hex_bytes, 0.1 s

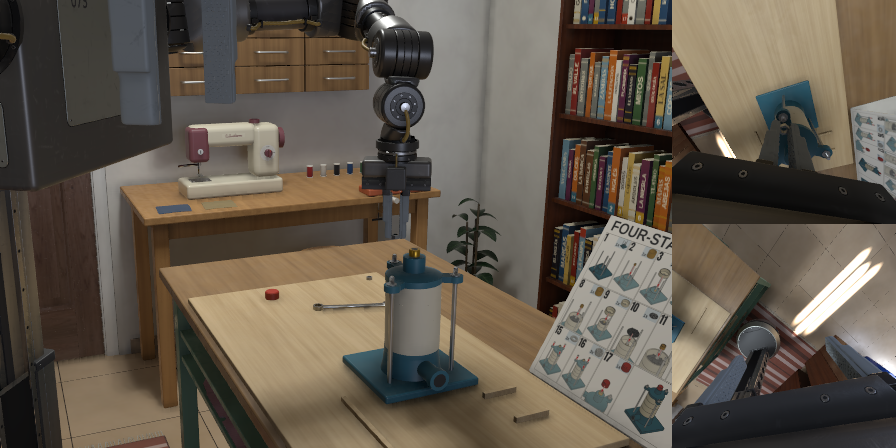R -95 43 476, 0 100 0, -22 0 -98, 110. L 100 332 1201, 0 100 0, 99 0 -11, 13. Base. Camera 579, 0 26 97, 100 0 0

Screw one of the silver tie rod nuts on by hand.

8008008008008008000007FC7FD811800800800E71800800800
